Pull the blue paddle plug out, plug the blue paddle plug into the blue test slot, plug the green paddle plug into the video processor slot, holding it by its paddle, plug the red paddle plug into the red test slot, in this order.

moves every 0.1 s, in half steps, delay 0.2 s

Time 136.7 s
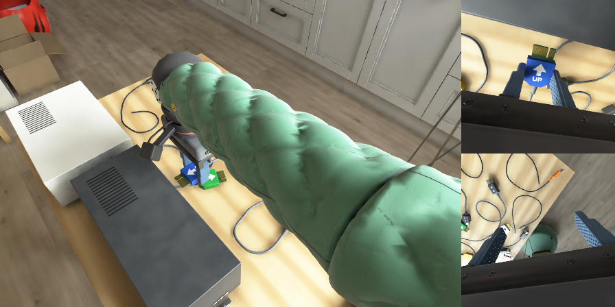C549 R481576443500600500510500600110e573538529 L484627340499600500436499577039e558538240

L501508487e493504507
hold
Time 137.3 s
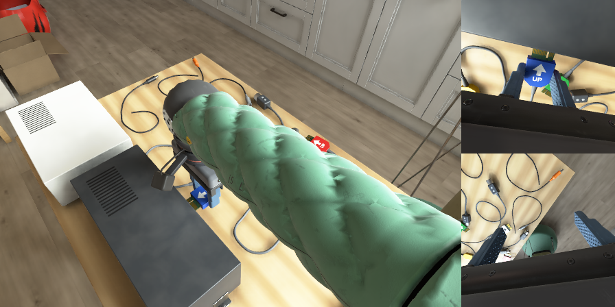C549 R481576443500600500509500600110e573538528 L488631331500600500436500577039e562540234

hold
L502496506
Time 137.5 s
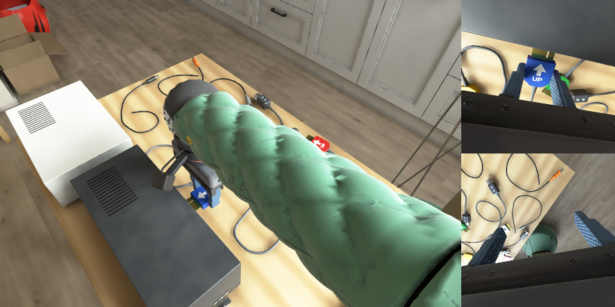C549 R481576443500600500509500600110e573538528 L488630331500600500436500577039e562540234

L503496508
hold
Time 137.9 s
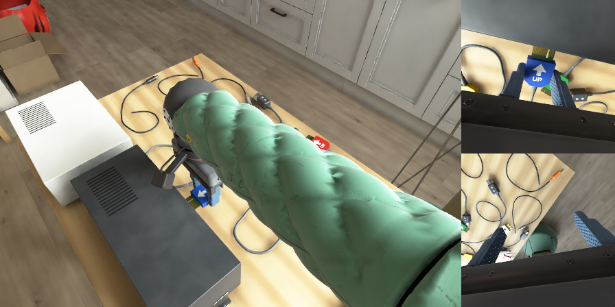C549 R481576443500600500510500600110e573538528 L488630332500600500436500577039e562540235

L496498491499502498500
L494500492
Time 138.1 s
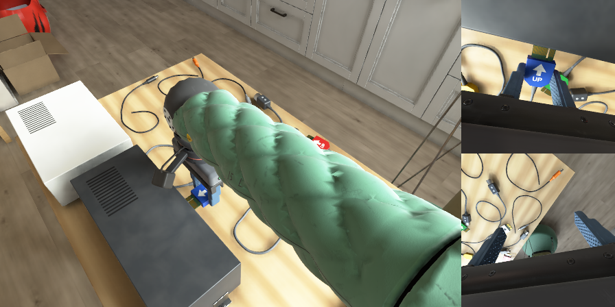C549 R481576443500600500510500600110e573538528 L488630332500600500436500577039e562540235

L494500495
L493498493
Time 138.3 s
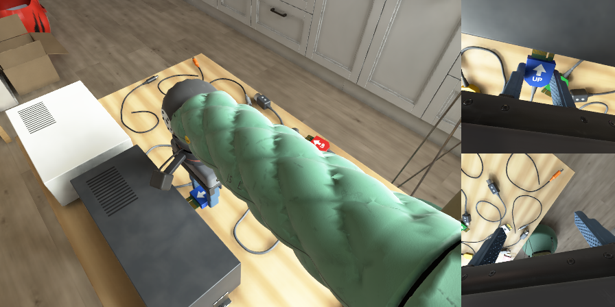C549 R481576443500600500510500600110e573538528 L487631331500600500437500578039e562540235

L493496493
L494496495
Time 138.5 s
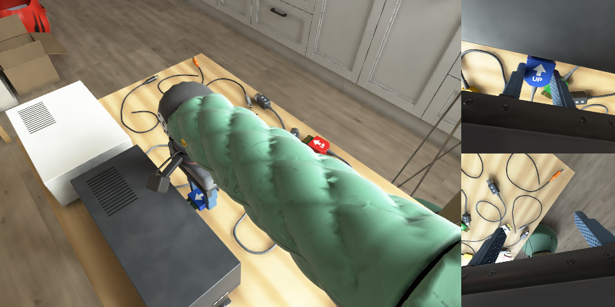C549 R481576443500600500510500600110e573538528 L486631330501600500437501577039e562540235

hold
hold
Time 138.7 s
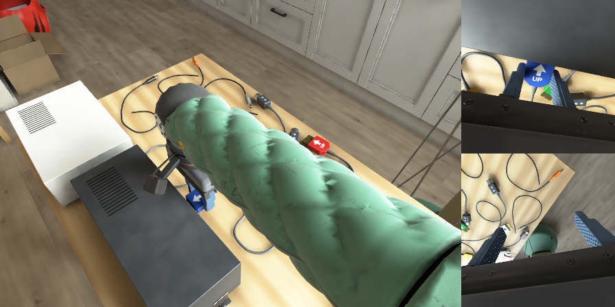C549 R481576443500600500510500600110e573538528 L485631330501600500437500578039e562540234

hold
L491496491
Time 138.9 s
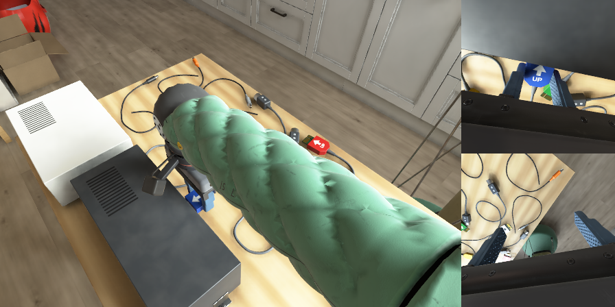C549 R481576443500600500510500600110e573538528 L485631329501600500437501578039e562540234

L485496486
L482496485
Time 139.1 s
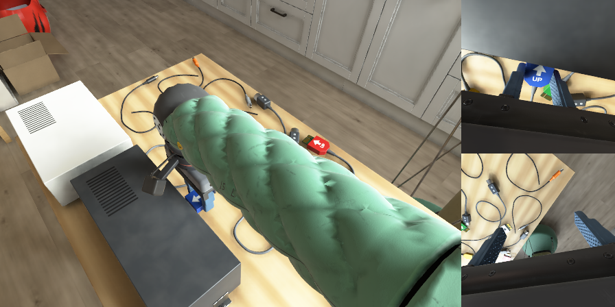C549 R481576443500600500510500600110e573538528 L485631329501600500437501578039e562540234

L482496485
L485498486
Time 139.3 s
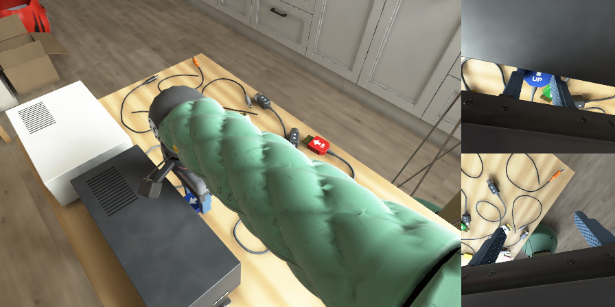C549 R481576443500600500510500600110e573538528 L484631328501600500437501578039e562541234

hold
L497498495
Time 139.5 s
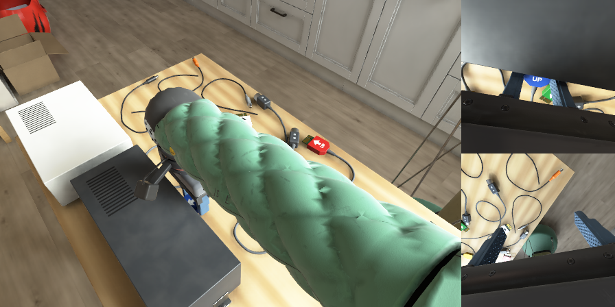C549 R481576443500600500510500600110e573538528 L483631328502600500437501578039e562541234

L504498502
R503498498 L505496504
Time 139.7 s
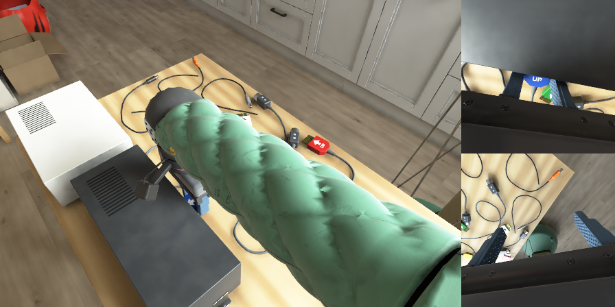C549 R481576443500600500510500600110e573538528 L483631328501600500437501578039e562541234

hold
R505494504
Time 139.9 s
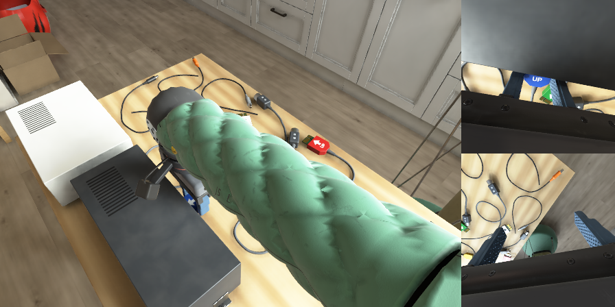C549 R480576442500600500509500600110e573538528 L483631328500600500437500578039e562541234

L506496501
R504496502 L506496501500500500512
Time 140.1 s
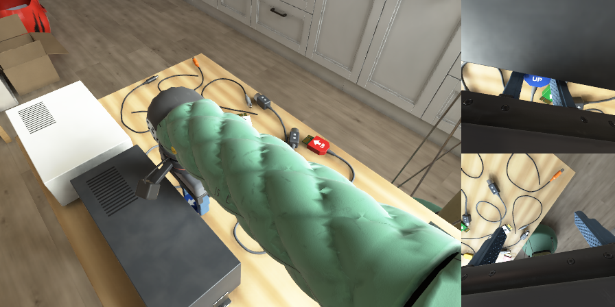C549 R481576442500600500509500600110e573538528 L483631328500600500437500578039e562541234

hold
hold
